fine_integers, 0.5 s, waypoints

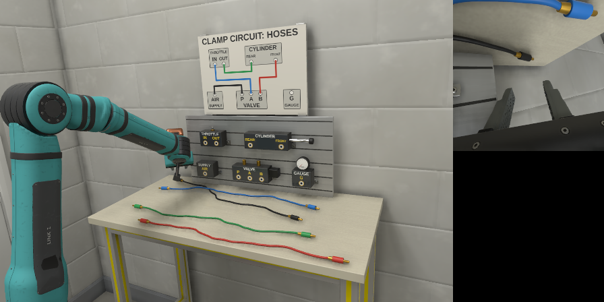R 747 330 77, 46 70 -55, -84 54 0, 45. Camera -77 -859 500, 66 71 -25, 72 -69 -7
74740,32984,7685,-10528,19371,5702,4499

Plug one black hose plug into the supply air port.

75962,34747,1520,-10527,19374,5702,4499
